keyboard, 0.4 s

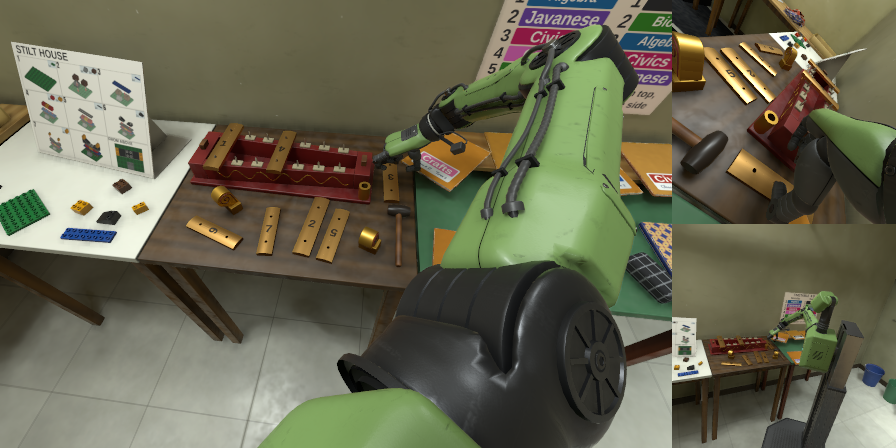R 157 553 596, 1 99 13, -100 0 8, 31, tips 16 15 108, 16 78 108, 6 44 74, -10 40 66. Base. Head -46 53. Camera 625, 0 80 61, 100 0 0

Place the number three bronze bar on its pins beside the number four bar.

> a1 f38 s1 x1
